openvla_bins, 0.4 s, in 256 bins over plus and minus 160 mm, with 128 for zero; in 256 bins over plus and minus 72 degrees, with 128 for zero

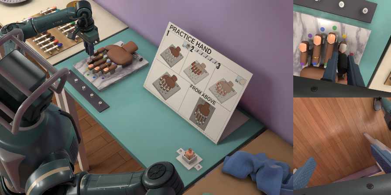R -77 549 998, 3 70 72, -41 -64 65, 110. L -243 -198 1819, 2 70 72, -64 -55 55, 18. Base. Camera 2045, -3 -70 -72

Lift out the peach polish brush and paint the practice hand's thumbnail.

128 128 128 128 128 128 255 130 127 130 128 128 128 18 128 128 128
